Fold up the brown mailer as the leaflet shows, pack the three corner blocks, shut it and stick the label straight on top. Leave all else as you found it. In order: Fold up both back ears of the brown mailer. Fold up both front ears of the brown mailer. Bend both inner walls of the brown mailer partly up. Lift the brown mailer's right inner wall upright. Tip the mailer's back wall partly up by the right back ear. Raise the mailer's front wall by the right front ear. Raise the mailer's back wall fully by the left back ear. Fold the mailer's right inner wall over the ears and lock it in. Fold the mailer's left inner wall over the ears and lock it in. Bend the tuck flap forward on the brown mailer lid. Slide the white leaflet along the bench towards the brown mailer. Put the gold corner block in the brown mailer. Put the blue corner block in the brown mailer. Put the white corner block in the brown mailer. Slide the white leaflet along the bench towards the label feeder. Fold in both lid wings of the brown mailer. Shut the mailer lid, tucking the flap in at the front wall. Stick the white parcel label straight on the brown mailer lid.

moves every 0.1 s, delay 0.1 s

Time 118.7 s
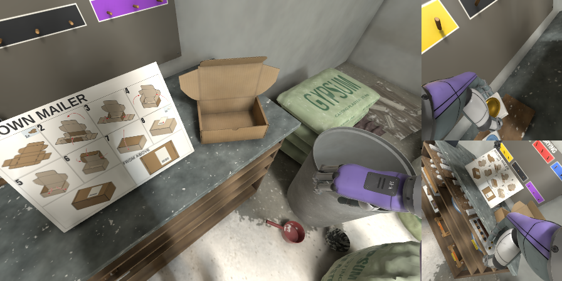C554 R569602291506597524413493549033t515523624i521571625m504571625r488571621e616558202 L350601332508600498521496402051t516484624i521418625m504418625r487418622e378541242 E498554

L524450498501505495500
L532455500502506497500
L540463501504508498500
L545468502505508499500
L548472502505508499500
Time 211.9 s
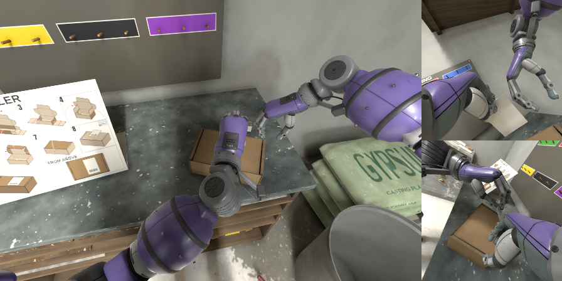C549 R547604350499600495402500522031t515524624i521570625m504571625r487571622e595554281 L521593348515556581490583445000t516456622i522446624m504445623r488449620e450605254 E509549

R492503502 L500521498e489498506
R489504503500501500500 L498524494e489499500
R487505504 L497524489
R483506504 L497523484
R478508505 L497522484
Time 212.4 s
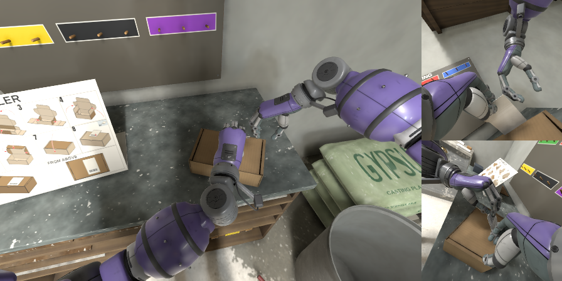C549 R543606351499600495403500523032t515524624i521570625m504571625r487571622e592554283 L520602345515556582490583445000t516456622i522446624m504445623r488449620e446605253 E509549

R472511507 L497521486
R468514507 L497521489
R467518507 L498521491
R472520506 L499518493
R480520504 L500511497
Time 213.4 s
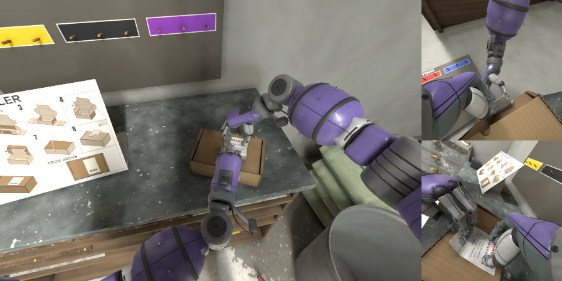C549 R522618356499600495403500523032t516522625i521570625m504569624r487571622e575560290 L519616338515556581490583445000t516457622i522445625m504444624r488448621e444605247 E509549

L500498503t500500499i500500499m500500499r500499500
Rm500503502 L500497502t500502500i500498500m500498500r500497500
L500497503t499511500i500490501m500491500r500491500
Rt499502500 L501498502t499510501i500494501m500494501r500492501
Rm500504502 L501498502t499516501i500491501m500491501r500490501
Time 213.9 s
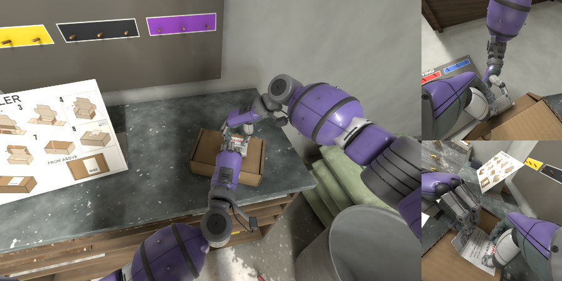C549 R522618356499600495403500523033t516522625i521570625m504569625r487571622e575560290 L519614339515556581490583445004t516460622i522442624m504441624r487445620e444605247 E509549

Rt498503499 L500498502t499513502i499497501m500497501r500493501
Rm500505502 L500498503t499517501i499492501m500492501r500489500
L500498503t499514500
Rm500506502 Lt499511500i500496500
Rt501499501m500506503
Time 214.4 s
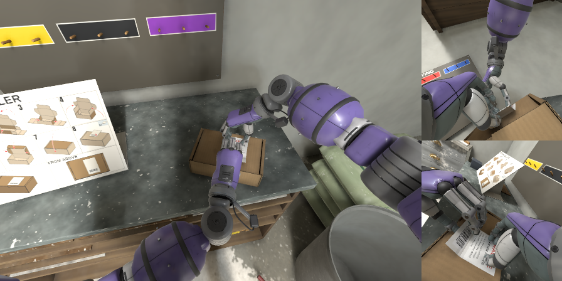C549 R522618356498600495403499523030t514525624i521570625m504568624r487571622e575560290 L519613339515556581490583445036t515482624i521430626m504430625r487430621e444605247 E509549

Rm500507503 Lt499501501
Rm499507503 Lt499500501
Rt501498500m499508503 Lt499498501
Lt499497500
Rt501497500 Lt499496500
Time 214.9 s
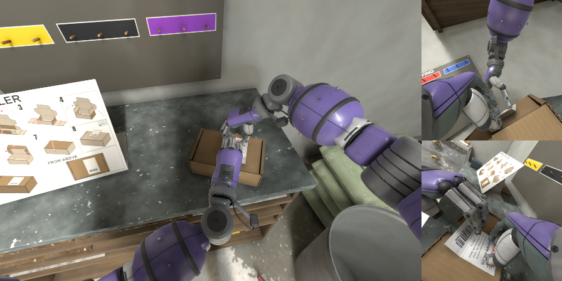C549 R522618356498600495403499523030t514525624i521570625m504568625r487571622e576560290 L519613339515556581490583445040t515484625i521429626m504428625r487428621e444605248 E509549

Rt501498500m500509503 L499500497t499496500
L498499492t499496500
Rm500510503 L498498489t499496500
L498497485
Rm499509503 L496493475e489500486
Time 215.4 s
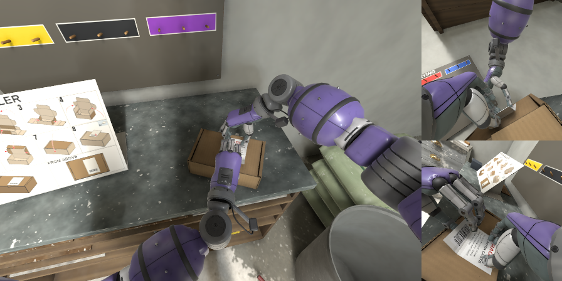C549 R522618356498600495403499523033t516522624i521570625m505570625r487571622e576560289 L518613336515556582490583445035t514479625i521429626m504428625r487428621e443605246 E509549

Rt499501500 L491490469
R501505500 L477489476499502500500t501500500
Rm499508503 L462489490498503501500
L452493506498504501500
R501504499 L450496516498504500500e447478508
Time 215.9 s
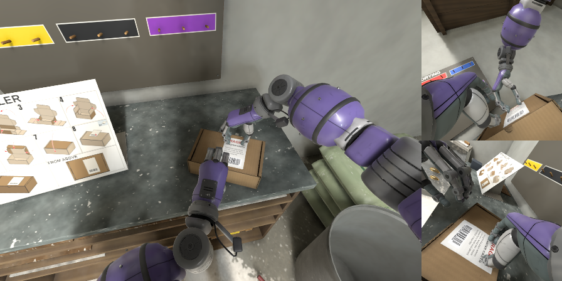C549 R522618356498600496403499523033t515523624i521570625m504571625r487571622e576560290 L507607326517558580487582444034t515478625i521429626m504428625r487428621e431603238 E509549

R500498495 L448498520498505500500e447473512
R498493490m499507503 L448497521498505501500e449469511
R496494482e518498493 L448497520498505501500e453466509
R496498478m500497499 L451496518498504501500e459465507
R497506482m501493498 L468499512e475476504
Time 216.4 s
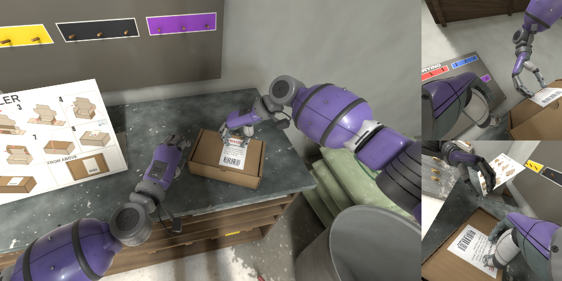C549 R521616350499600495403500523036t515523624i521570625m503578628r487571622e580560287 L480606335524561576481580442034t515478625i521429626m504428625r487428621e404589242 E509549

R498510492m501493498 L489500504499500500500e493492501
R498502494
R498493490m500498499 L501500500500500500500
R496492482
R495498477
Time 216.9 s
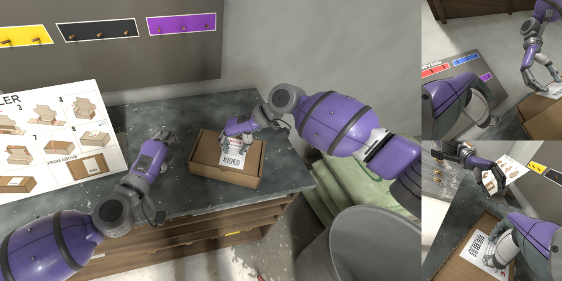C549 R520616344499600495403500523032t515523624i521570625m504570625r487571622e585561284 L475606337525562575481579442034t515478625i521429626m504428625r487428621e398583243 E509549

R496507483
R498512493
R500510498 L500501500
hold
Rm500501501
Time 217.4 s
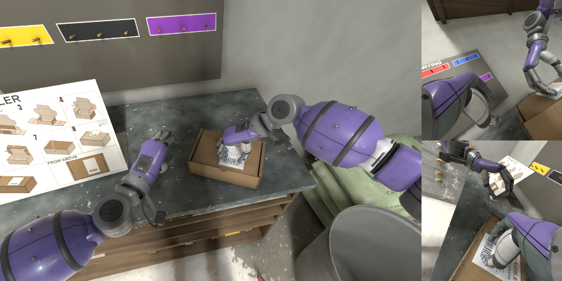C549 R518619339498600495403500523032t515523624i521570625m504569624r487571622e588563281 L475606337525562575481579442034t515478625i521429626m504428625r487428621e398583243 E509549

Rm500501501
R501500500
R506483499500501500500m500502501
R514466499500502500500m500502501
R530467499502504501500m500501500
R545480498503506503500m500499500e533488478
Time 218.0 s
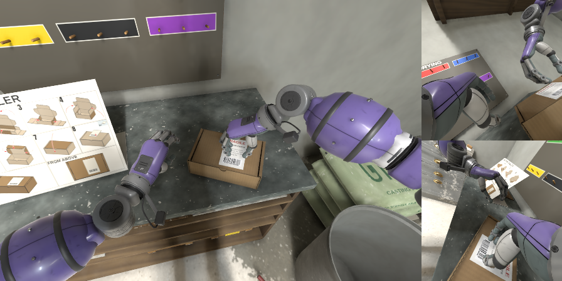C549 R522610338498600496403499525033t515523624i521570625m504571626r487571622e592560280 L475606337525562575481579442034t515478625i521429626m504428625r487428621e398583243 E509549

R554487498503508503500
R554488498503507503500
R554489497503507503500
R550490497503507503500
R532494498
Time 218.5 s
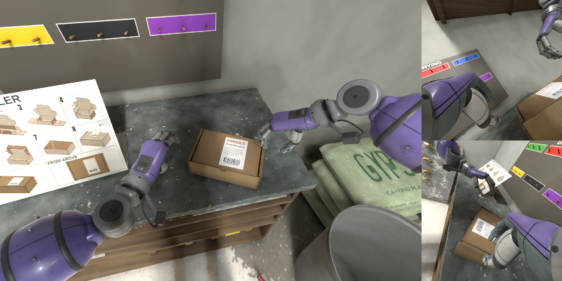C549 R549603338493600503407492537032t515523624i521570625m504570625r487571622e608556267 L475606337525562575480579442034t515478625i521429626m504428625r487428621e398583243 E509549

hold
R501500501
hold
hold
R500500500500501500500
hold
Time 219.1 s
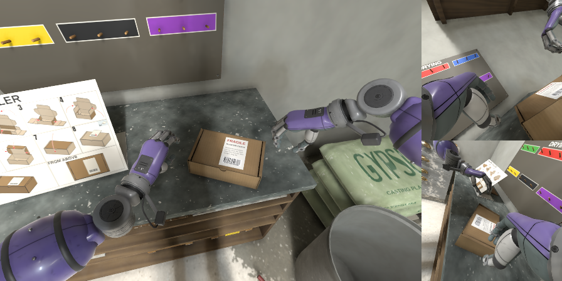C549 R555602337492600504408491539032t515523624i521570625m504570625r487571622e612554262 L475606337525562575480579442034t515478625i521429626m504428625r487428621e398583243 E509549

hold
hold
hold
hold
hold
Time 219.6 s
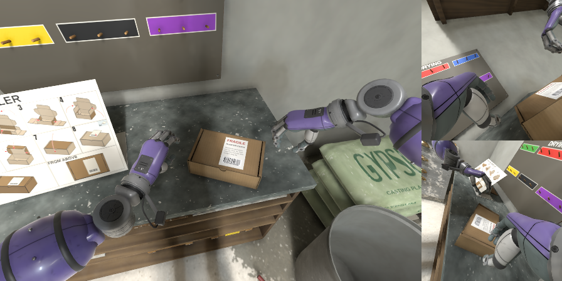C549 R555602338492600504409491540032t515523624i521570625m504570625r487571622e612554262 L475606337525562575481579442034t515478625i521429626m504428625r487428621e398583243 E509549

hold
hold
hold
hold
hold
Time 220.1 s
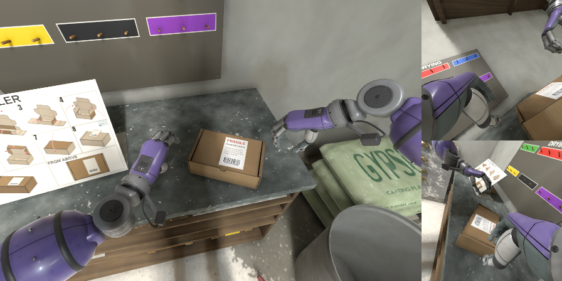C549 R555602338492600504409491540032t515523624i521570625m504570625r487571622e612554262 L475606337525562575481579442034t515478625i521429626m504428625r487428621e398583243 E509549

done
